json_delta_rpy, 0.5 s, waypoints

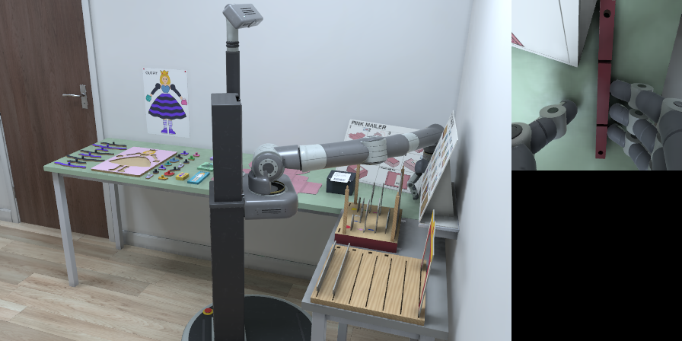R 778 201 23, 0 0 -100, 91 -41 0, 39, tips 0 -36 176, 30 24 178, 0 26 178, -30 26 178. Base. Camera -142 -1660 858, 9 93 -35, 100 -9 0

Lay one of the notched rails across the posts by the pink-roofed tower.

{"arm": {"position": {"x": 0.6, "y": -0.2, "z": -2.3}, "rotation": {"roll": -0.1, "pitch": -0.2, "yaw": 0.0}, "grip": 0.15, "thumb": {"thumb_x": 0.0, "thumb_y": 8.3, "thumb_z": 0.0}, "index": {"index_x": 0.0, "index_y": -9.2, "index_z": 0.1}, "middle": {"middle_x": 0.0, "middle_y": -7.6, "middle_z": 0.0}, "ring": {"ring_x": 0.0, "ring_y": -7.5, "ring_z": 0.0}}}
